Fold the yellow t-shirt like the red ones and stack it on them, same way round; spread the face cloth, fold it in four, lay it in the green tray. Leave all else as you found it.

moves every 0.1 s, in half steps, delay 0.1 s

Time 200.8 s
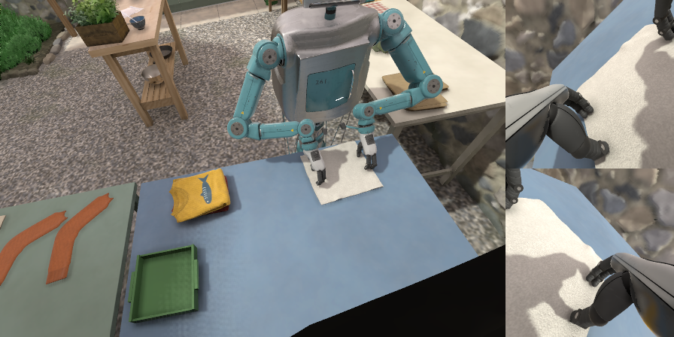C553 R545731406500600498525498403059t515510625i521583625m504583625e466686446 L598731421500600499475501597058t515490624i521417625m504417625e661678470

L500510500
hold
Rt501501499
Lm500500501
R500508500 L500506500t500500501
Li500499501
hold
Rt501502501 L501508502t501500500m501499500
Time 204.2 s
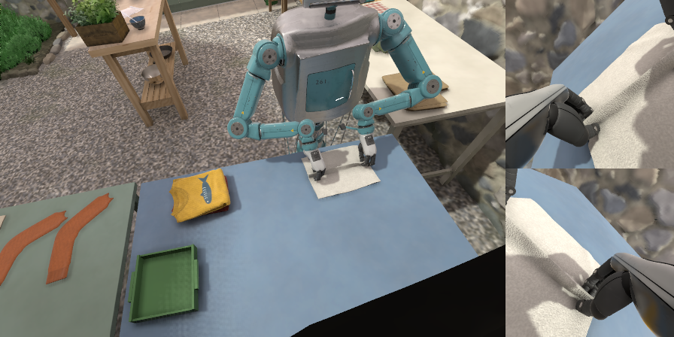C553 R545731406500600498525498403009t515528624i521552625m504553625e466686445 L598731420501600497475503597001t517458621i521442624m504442624e661679471

Rt500506500i500496499m500495500 Li499512496
R498508501t500506500m500496500
Rt501506499m500498499 L500508504t501486495m501507498
Rt502516495i499491496m501495497
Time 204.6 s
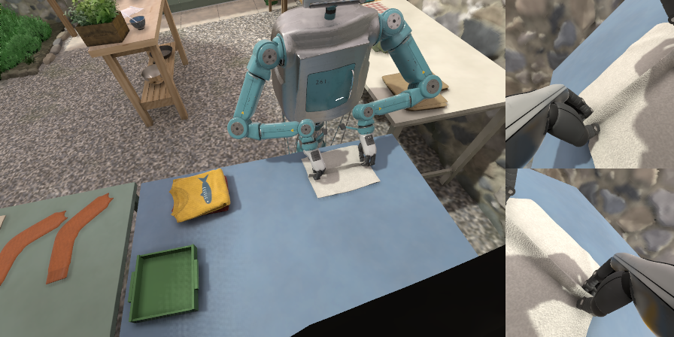C553 R545731406501600498525498403004t515531625i521550625m504549626e466686446 L598731420501600497475503597001t517459621i520442624m504442624e661679471

Rt503525492i498485494m501492496 L501510502t501485494i500512495
Rt503527490i498483493m501491496 Li500513495m500508497
hold
Rt503527490m500491495
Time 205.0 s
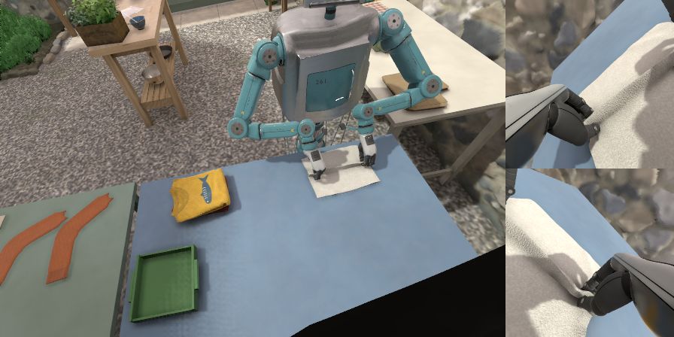C553 R545731406500600498525498403001t514532625i520547625m505549626e466686446 L598731421501600498475503597001t517459622i521442624m504443625e661679471

Ri499485493 L502508504m501507497
hold
Rm502490495
hold
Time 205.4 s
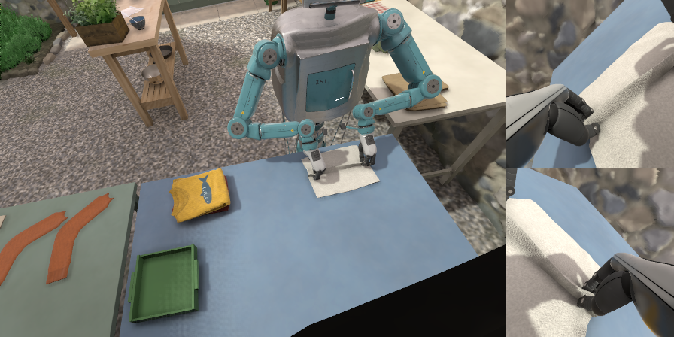C553 R545731406501600498525498403001t515533625i521548625m503549625e466686446 L598731421501600498475502597001t517459622i521442624m504443625e661679471

L499510503
hold
hold
L499508503
hold
hold
hold
hold
L499510503
hold
hold
L499508503
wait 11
R499500503502500499500 L499502503
